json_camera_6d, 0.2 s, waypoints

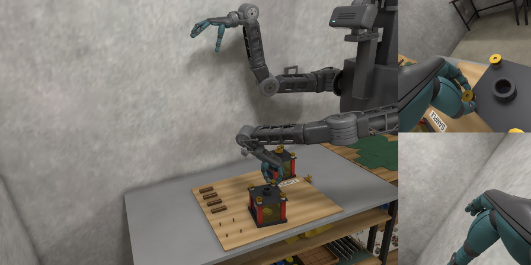R 28 -379 1180, -49 84 22, -84 -39 -38, 96, tips 15 -12 123, 21 106 124, 4 106 125, -13 107 122. L 309 201 1194, 10 91 39, -95 -2 30, 19, tips 20 -33 124, 25 -71 126, 5 -63 125, -10 -42 56. Base. Camera 830, -10 -91 -39
{"right": {"position": [0.028, -0.379, 1.180], "rotation": [0.232, 0.369, -0.900, -0.839, -0.393, -0.377], "gripper": 0.096, "thumb": [0.015, -0.012, 0.123], "index": [0.021, 0.106, 0.124], "middle": [0.004, 0.106, 0.125], "ring": [-0.013, 0.107, 0.122]}, "left": {"position": [0.309, 0.201, 1.194], "rotation": [-0.281, 0.404, -0.871, -0.955, -0.025, 0.296], "gripper": 0.019, "thumb": [0.020, -0.033, 0.124], "index": [0.025, -0.071, 0.126], "middle": [0.005, -0.063, 0.125], "ring": [-0.010, -0.042, 0.056]}, "base": [0.000, 0.000, 0.000]}

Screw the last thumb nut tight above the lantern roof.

{"right": {"position": [0.028, -0.379, 1.179], "rotation": [0.232, 0.368, -0.900, -0.838, -0.394, -0.377], "gripper": 0.096, "thumb": [0.015, -0.012, 0.123], "index": [0.021, 0.106, 0.124], "middle": [0.004, 0.106, 0.125], "ring": [-0.013, 0.107, 0.122]}, "left": {"position": [0.309, 0.201, 1.192], "rotation": [-0.263, 0.404, -0.876, -0.960, -0.018, 0.280], "gripper": 0.038, "thumb": [0.017, -0.021, 0.124], "index": [0.024, -0.077, 0.125], "middle": [0.006, -0.073, 0.125], "ring": [-0.010, -0.041, 0.062]}, "base": [0.000, 0.000, 0.000]}
